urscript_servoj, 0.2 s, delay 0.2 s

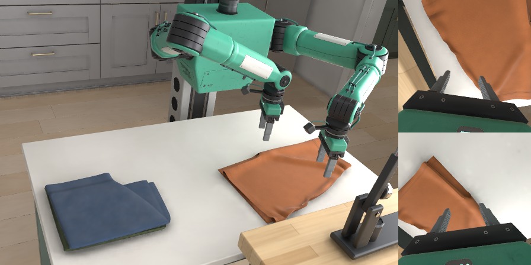R joints 117 17 -115 119 -75 64 27, 429 -12 123, 1 0 -100, -91 40 -1, 71. L joints 97 20 -100 81 98 -84 -55, 659 62 120, 0 0 -100, -91 41 0, 70. Torso joints 563. Base. Camera 1428 -873 885, -73 44 -53, 45 89 12
servoj([2.0385, 0.2903, -2.0066, 2.0797, -1.3043, 1.1210, 0.4758]) # right
rq_move(91) # right
servoj([1.6955, 0.3502, -1.7385, 1.4064, 1.7027, -1.4700, -0.9563]) # left
rq_move(93) # left
set_torso([0.563])
set_base([0.000, 0.000, 0.0000])

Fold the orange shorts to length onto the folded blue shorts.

servoj([2.0316, 0.2367, -2.0359, 2.0670, -1.3176, 1.0756, 0.8072]) # right
servoj([1.6581, 0.3190, -1.7247, 1.3849, 1.6722, -1.4649, -1.2345]) # left
set_base([0.000, 0.000, -0.0001])
